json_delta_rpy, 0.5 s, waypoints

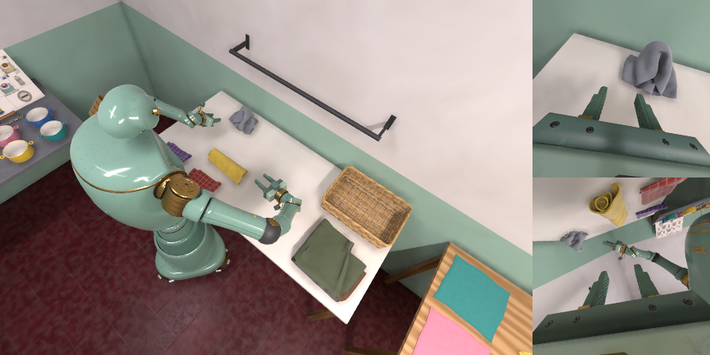R 423 -226 193, 0 98 -18, -100 1 8, 45. L 541 309 105, 80 16 -58, 19 -98 0, 49. Base. Camera -46 -669 1288, 39 34 -86, 73 -68 6

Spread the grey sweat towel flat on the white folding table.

{"right": {"position": {"x": -0.5, "y": 0.0, "z": 0.2}}, "left": {"position": {"x": -0.4, "y": 0.0, "z": 0.3}}, "base": {"forward": 3.5, "left": -0.9, "turn_left": -9.6}}
